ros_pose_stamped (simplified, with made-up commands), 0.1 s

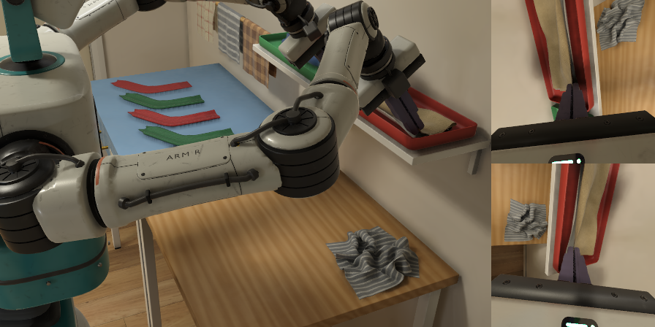R 694 -93 1118, 62 8 -78, 78 2 63, 2. L 686 129 1118, 63 -3 -77, -77 -2 -63, 2. Base. Camera 86 -823 1554, 31 81 -50, 93 -36 0
right_pose: {position: {x: 0.6939, y: -0.0931, z: 1.1181}, orientation: {x: 0.651, y: 0.682, z: 0.258, w: 0.211}}
right_gripper: {position: 0.0022}
left_pose: {position: {x: 0.6860, y: 0.1286, z: 1.1181}, orientation: {x: -0.670, y: 0.662, z: -0.251, w: 0.225}}
left_gripper: {position: 0.0019}
base: {forward: 0.0000, left: 0.0000, turn_left: 0.000}

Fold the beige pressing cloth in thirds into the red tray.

right_pose: {position: {x: 0.6923, y: -0.0933, z: 1.1181}, orientation: {x: 0.651, y: 0.681, z: 0.258, w: 0.211}}
right_gripper: {position: 0.0045}
left_pose: {position: {x: 0.6830, y: 0.1288, z: 1.1174}, orientation: {x: -0.670, y: 0.662, z: -0.251, w: 0.225}}
left_gripper: {position: 0.0000}
